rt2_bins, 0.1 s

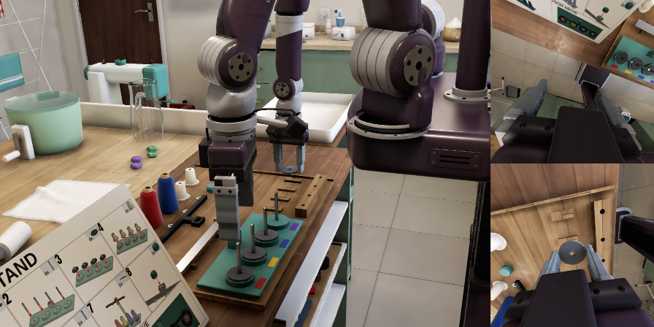R 366 -237 83, -1 0 -100, -100 -1 1, 51. L 244 411 283, 0 -1 -100, 18 -98 1, 94. Base. Camera -40 1059 650, 35 -86 -38, -93 -36 -4

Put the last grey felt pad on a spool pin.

0 125 144 133 128 128 128 145 128 128 128 128 128 128 0 128 128 128
